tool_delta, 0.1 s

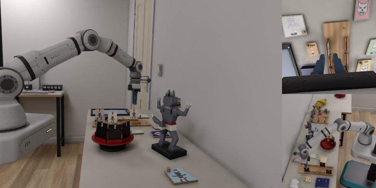R -32 219 1241, 0 100 0, 24 0 -97, 22. Camera 351, 1 13 99, 100 -5 0

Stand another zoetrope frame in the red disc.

R500500516501501500500
